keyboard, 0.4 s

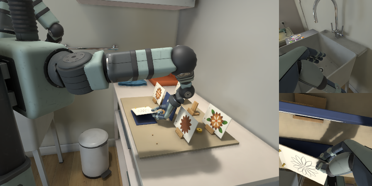R 88 408 743, -88 28 40, 16 94 -29, 0, tips 13 31 105, 20 43 106, 5 43 105, -9 35 48. L -535 208 1021, -2 77 64, 100 0 3, 81, tips 13 10 103, 18 -89 104, 3 -89 105, -11 -90 102. Base. Camera 472, 2 38 92, 100 -4 0

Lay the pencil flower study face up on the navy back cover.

R> f5 k1 q1 l5 z3 thumb 0 -2 -1 index 0 1 0 middle 0 4 0
